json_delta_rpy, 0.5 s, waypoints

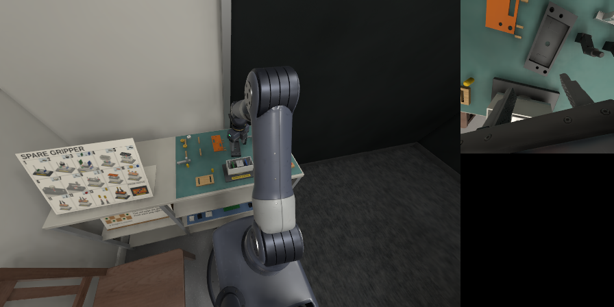R 540 -18 110, 0 1 -100, 51 -86 -1, 73. Base. Head -13 52. Camera 15 151 732, 60 -15 -79, -23 -97 1

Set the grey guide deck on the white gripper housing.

{"arm": {"position": {"x": 58.0, "y": -7.1, "z": -49.9}, "rotation": {"roll": -0.2, "pitch": -0.2, "yaw": -37.6}}, "base": {"forward": 0.1, "left": 0.2, "turn_left": 0.0}}
